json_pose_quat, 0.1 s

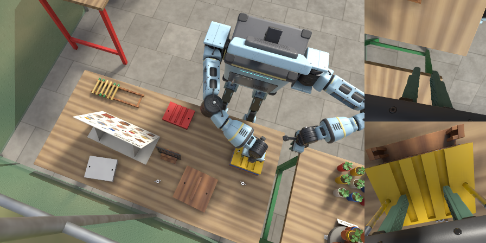R 471 120 103, 0 0 -100, 1 100 0, 62. L 333 328 113, 0 -1 -100, -100 0 0, 19. Base. Camera 859 -90 1540, -30 -14 -94, -34 94 -3
{"right": {"position": [0.471, 0.120, 0.103], "rotation": [0.002, -0.007, -1.000, -0.001], "gripper": 0.062}, "left": {"position": [0.333, 0.328, 0.113], "rotation": [0.002, 0.707, -0.707, 0.005], "gripper": 0.019}, "base": [0.000, 0.000, 0.000]}

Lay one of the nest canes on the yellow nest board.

{"right": {"position": [0.471, 0.120, 0.131], "rotation": [0.002, -0.007, -1.000, 0.000]}, "left": {"position": [0.333, 0.328, 0.114]}}
